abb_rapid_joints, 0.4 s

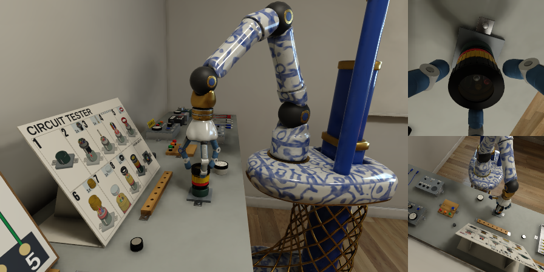R joints -21 18 7 112 -3 49 -123, 426 189 95, 1 0 -100, -89 45 -1, 62, tips 0 -39 146, 34 20 147, -34 19 146. Torso joints 510. Base. Camera 496 828 390, -11 -95 -29, -99 11 3
MoveAbsJ [-21.2,18.3,7.1,112.1,-3.0,49.3,-123.4], vmax, fine, tool0;
g_MoveTo 62.5;
Set_thumb [0.0,-39.2,146.4];
Set_index [34.1,19.6,146.5];
Set_middle [-34.1,19.4,146.4];
Set_torso [509.6];
Set_base [0.0,0.0,0.0];

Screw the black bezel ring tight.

MoveAbsJ [-15.3,18.8,14.1,112.0,-6.2,49.6,-155.4], vmax, fine, tool0;
g_MoveTo 49.7;
Set_thumb [0.0,-31.8,146.4];
Set_index [28.1,16.1,146.5];
Set_middle [-28.0,16.3,146.4];
Set_base [0.0,0.1,0.0];
